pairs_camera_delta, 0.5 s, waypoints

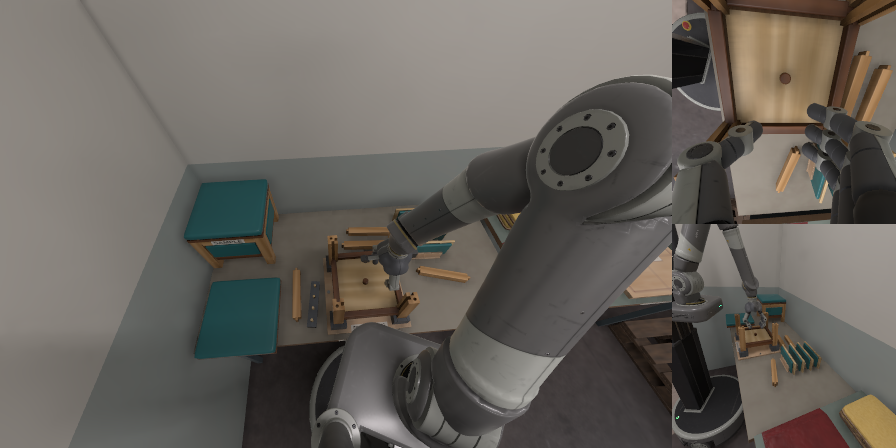R 174 160 809, 0 50 86, -9 -86 50, 57, tips 0 -41 176, 30 38 178, 0 39 178, -30 38 178. Base. Head 19 55. Camera 962, 0 -58 -81

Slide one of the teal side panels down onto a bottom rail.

position x=+147 y=-34 z=+53 rotation rx=+2.7 ry=+0.3 rz=+1.0 grip=+1 thumb thumb_x=+0 thumb_y=+0 thumb_z=+0 index index_x=+0 index_y=+0 index_z=+0 middle middle_x=+0 middle_y=+1 middle_z=+0 ring ring_x=+0 ring_y=+0 ring_z=+0 | base forward=+0 left=+0 turn_left=+0.0
